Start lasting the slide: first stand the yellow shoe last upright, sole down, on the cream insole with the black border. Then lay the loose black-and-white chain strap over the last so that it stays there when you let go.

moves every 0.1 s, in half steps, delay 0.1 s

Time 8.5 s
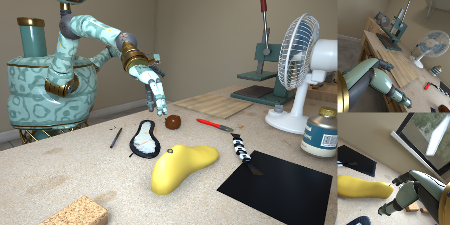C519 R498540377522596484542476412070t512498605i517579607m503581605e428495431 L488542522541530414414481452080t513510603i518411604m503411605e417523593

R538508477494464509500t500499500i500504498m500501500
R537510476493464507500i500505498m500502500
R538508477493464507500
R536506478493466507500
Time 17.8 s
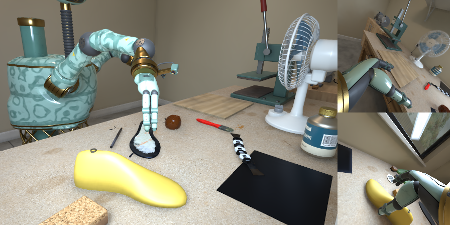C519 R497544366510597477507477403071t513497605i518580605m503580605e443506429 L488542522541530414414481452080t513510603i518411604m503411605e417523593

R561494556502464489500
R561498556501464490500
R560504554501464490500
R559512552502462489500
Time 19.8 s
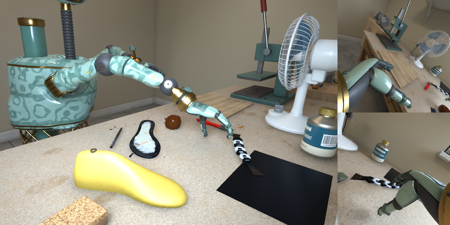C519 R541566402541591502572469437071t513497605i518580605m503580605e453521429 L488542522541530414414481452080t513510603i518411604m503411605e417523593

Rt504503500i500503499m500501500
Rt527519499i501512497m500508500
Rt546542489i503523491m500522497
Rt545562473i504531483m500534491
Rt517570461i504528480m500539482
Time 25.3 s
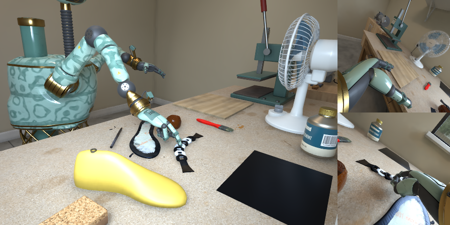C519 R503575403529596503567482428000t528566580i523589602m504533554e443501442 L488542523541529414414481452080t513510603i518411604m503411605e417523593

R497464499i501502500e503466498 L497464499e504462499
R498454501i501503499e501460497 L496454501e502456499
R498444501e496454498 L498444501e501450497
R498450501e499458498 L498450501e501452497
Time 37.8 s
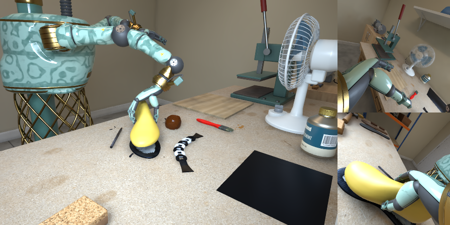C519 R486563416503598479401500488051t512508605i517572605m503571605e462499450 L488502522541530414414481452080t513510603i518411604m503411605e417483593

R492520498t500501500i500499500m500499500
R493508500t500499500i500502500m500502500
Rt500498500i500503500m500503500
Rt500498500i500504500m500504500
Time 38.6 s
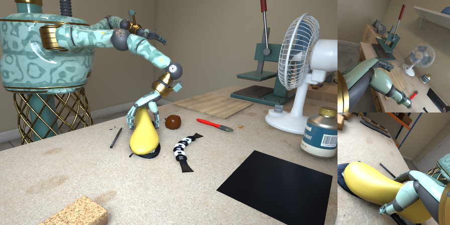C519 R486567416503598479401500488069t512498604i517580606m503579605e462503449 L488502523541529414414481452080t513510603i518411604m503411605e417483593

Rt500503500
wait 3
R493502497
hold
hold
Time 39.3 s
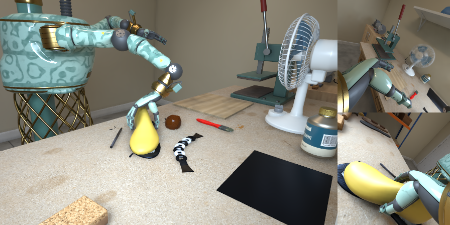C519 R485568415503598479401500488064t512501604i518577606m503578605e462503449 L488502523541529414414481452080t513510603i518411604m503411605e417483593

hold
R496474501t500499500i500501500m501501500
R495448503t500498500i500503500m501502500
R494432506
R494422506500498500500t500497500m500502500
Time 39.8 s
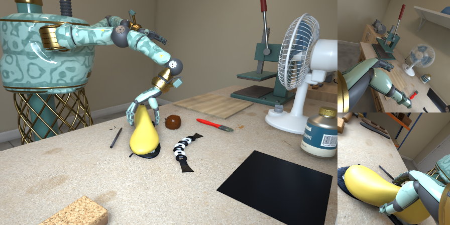C519 R486562415503598479401500488066t512500604i518578606m504579605e462499450 L488502522541529414414481452080t513510603i518411604m503411605e417483593

R501426502501494502500
R508438497499490503500
R507462493499478503500
R504482492501466504500
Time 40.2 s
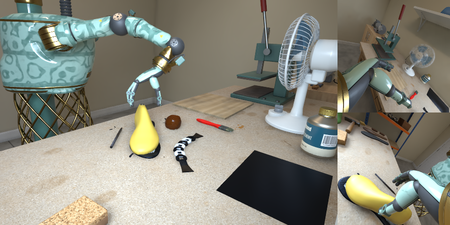C519 R487547416503598479401500483070t512498604i518580606m504580605e460490452 L488502523541529414414481452080t513510603i518411604m503411605e417483593

R506492494501462504500
R506494494501462504500
R506494491501462504500
R508496490499462503500
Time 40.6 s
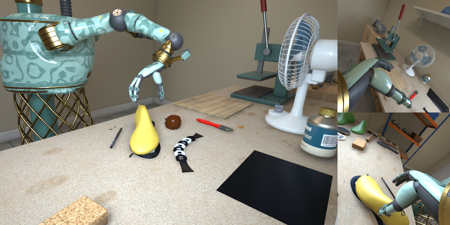C519 R489544415505598481410497458071t512497604i518580606m504580605e459487456 L488502523541529414414481452080t513510603i518411604m503411605e417483593

R509498489499462503500
R509496489501462504500
R511498488501462504500
R511498488502462503500
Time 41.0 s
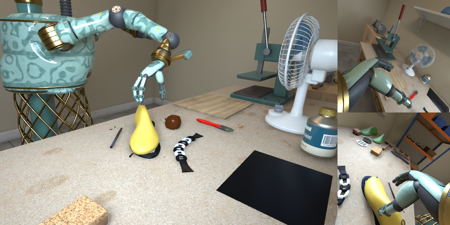C519 R491543413507598483423495436071t512497604i518580606m504580605e458484459 L488502523541529414414481452080t513510603i518411604m503411605e417483593

R511500488502464503500
R511500488499464503500
R509500489499462503500
R509500489499462503500
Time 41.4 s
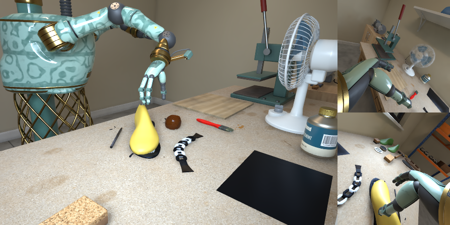C519 R495543410509599486448493415071t512497604i518580606m504580605e456481461 L488502523541529414414481452080t513510603i518411604m503411605e417483593

R509502489501462504500
R509502489501462504500
R511504488499462503500
R511506488499462503500
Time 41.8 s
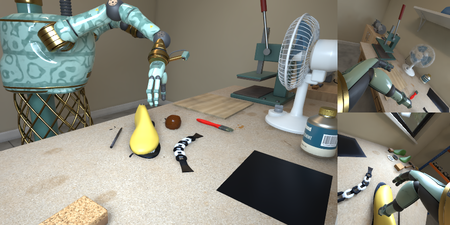C519 R497543408509599489471492405071t512497604i518580606m504580605e455478461 L488502523541529414414481452080t513510603i518411604m503411605e417483593

R511506488502462503500
R512508485502462503500
R514510486501462504500
R513512487501464504500
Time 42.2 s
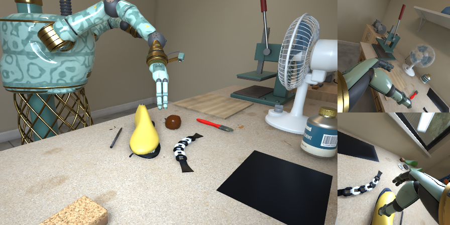C519 R501544406509599493504492400071t512497604i518580606m504580605e454476458 L488502523541529414414481452080t513510603i518411604m503411605e417483593

R513512487499464503500
R511514488499462503500
R511516488501462504500
R511516488502462503500
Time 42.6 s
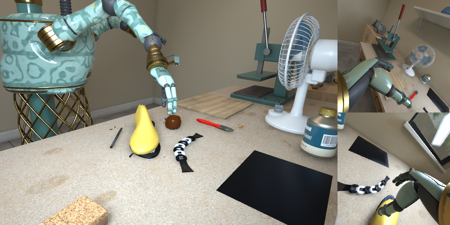C519 R504547403508600495532493406071t512497604i518580606m504580605e454475453 L488502523541529414414481452080t513510603i518411604m503411605e417483593

R513516487501462502500
R514516488499462503500
R512516489501462504500
R511516488501462504500
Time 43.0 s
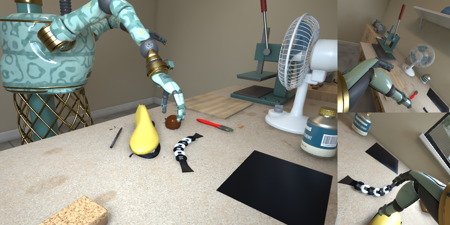C519 R507550401506600497555494417071t512497604i518580606m504580605e454475444 L488502523541529414414481452080t513510603i518411604m503411605e417483593

R511516488501462504500
R512516489502462503500
R512516489502464503500
R511516491499462503500
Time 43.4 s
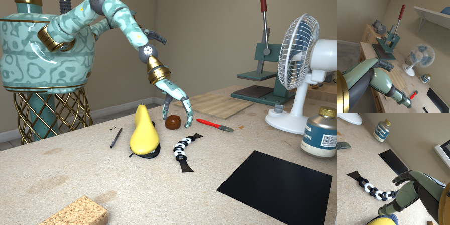C519 R510554398503600499577497436071t512497604i518580606m504580605e451477430 L488502522541529414414481452080t513510603i518411604m503411605e417483593

R512518492499462503500
R512514492499466503500
R504508492501478502500
hold
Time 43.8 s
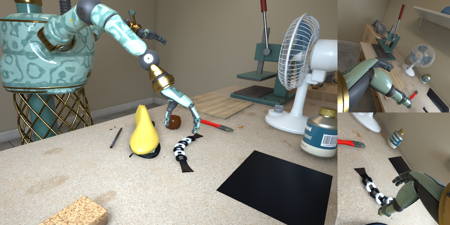C519 R514558396500600500593500463071t512497604i518580606m504580605e447485415 L488502522541530414414481452080t513510603i518411604m503411605e417483593

hold
hold
hold
hold
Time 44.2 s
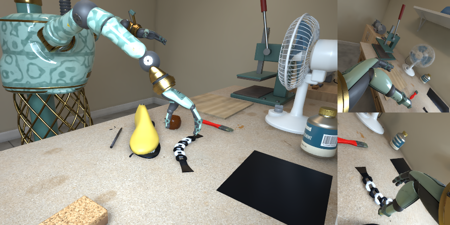C519 R514559395500600500594501466071t512497604i518580606m504580605e446487413 L488502522541530414414481452080t513510603i518411604m503411605e417483593

hold
R498498504
hold
hold
hold
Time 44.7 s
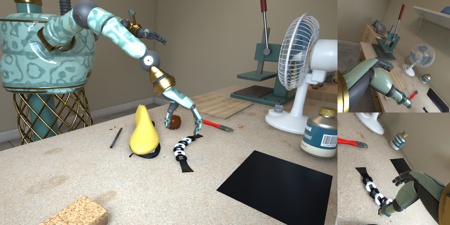C519 R514559396500600500594501466071t512497604i518580606m504580605e446487413 L488502522541530414414481452080t513510603i518411604m503411605e417483593

Ri500501500
Rt501498500i499503499m500489498
Rt501495500i497506499m500469486
Rt500493499i495507498m501459467
Rt500494499i496506499m502468461
Rm501485474
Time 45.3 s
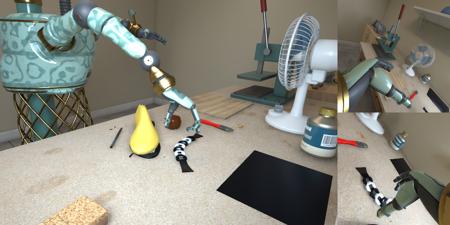C519 R514559396500600500594501466064t513493604i515586605m504552593e446487413 L488502522541530414414481452080t513510603i518411604m503411605e417483593

hold
Rm500499495
Rm500500496
R497504502t500508501i500492501
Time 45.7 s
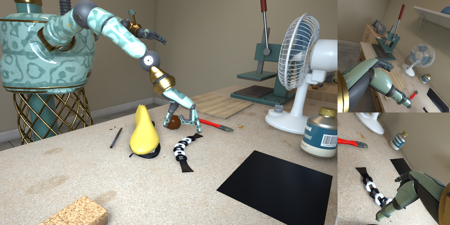C519 R514559396500600500594501466061t513489603i513589604m505537567e446487413 L488502522541530414414481452080t513510603i518411604m503411605e417483593

R497514502t500511498i500489497
R497520502t500512495i500489495
R497522502t500512488i500488486
R495522503t500511488i500490489
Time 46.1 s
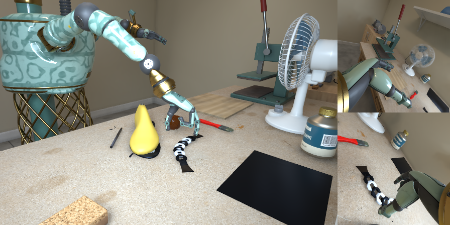C519 R514562395500600500594501466045t513500603i513577602m505537563e447488414 L488502522541530414414481452080t513510603i518411604m503411605e417483593

R495522503499500498500t500505498i500499500m500500499
R497520502t500505499i500497500m500500497
R497522502t500502498i500500499m500500499
R497522502t500502497i500497496
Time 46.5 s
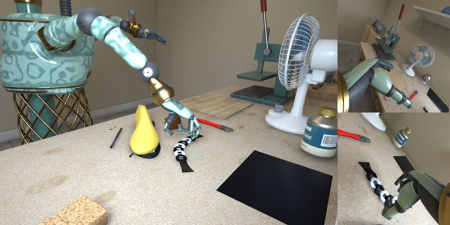C519 R514567395500600500594500466033t513509595i513571596m505537562e448491414 L488502522541530414414481452080t513510603i518411604m503411605e417483593

R497520502t500503498i500497498m500500499
R497518502t500499498i500499498m500500501
R497516502t500499500i500501500
R497514502t500499499i500501499
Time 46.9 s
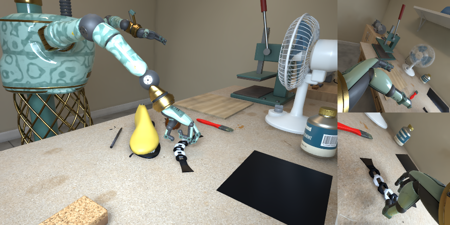C519 R514572395500600500594500466027t513512592i513567592m505537561e449495414 L488502522541530414414481452080t513510603i518411604m503411605e417483593

R495514503
R495512503t500500499
hold
hold
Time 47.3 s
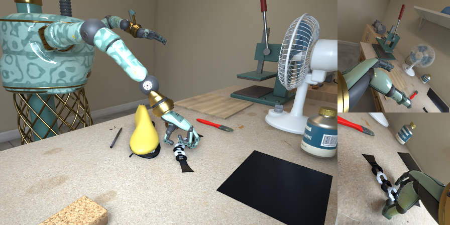C519 R514575395500600500594500466029t513511591i513568591m505537562e450498414 L488502522541530414414481452080t513510603i518411604m503411605e417483593

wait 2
R497500502
R497502502
R497504502
hold
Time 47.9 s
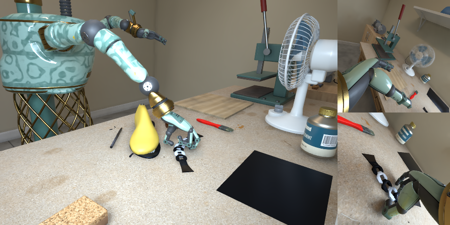C519 R514575395500600500594500466029t513511591i513568591m505537562e450498414 L488502522541530414414481452080t513510603i518411604m503411605e417483593

hold
Rt500505500i500495500
hold
hold
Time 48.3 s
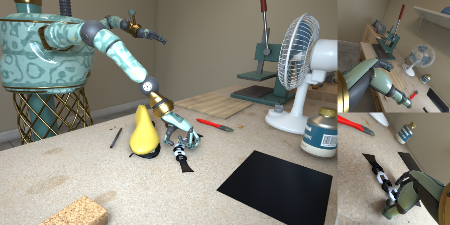C519 R514575395500600500594500466028t513511591i513567591m505537562e450499414 L488502523541529414414481452080t513510603i518411604m503411605e417483593

Rt501503500i501495500
Rt501502500i501495500
hold
Rt500496500i500496501
